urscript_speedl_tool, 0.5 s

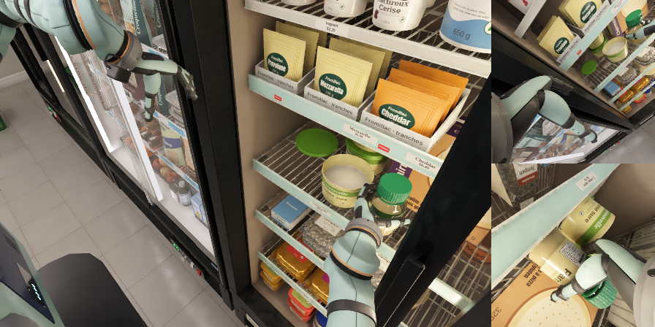R 280 534 417, 93 14 35, -35 -1 94, 76, tips 13 -5 105, 18 84 105, 3 83 106. L -156 319 501, 0 100 0, -72 0 -69, 81, tips 13 10 103, 18 -89 104, 3 -89 105. Camera 1660, -4 69 72, 100 5 0

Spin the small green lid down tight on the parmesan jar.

speedl(in_tool([0.000, 0.000, 0.000, 0.00, 0.00, 0.00]), a=5) # right
rq_move(64) # right
set_thumb([0.000, 0.017, 0.000]) # right
set_index([0.000, -0.016, 0.000]) # right
set_middle([0.000, -0.016, 0.000]) # right
speedl(in_tool([0.000, 0.000, 0.000, 0.00, 0.00, 0.00]), a=5) # left
rq_move(0) # left
set_thumb([0.000, 0.000, 0.000]) # left
set_index([0.000, 0.000, 0.000]) # left
set_middle([0.000, 0.000, 0.000]) # left
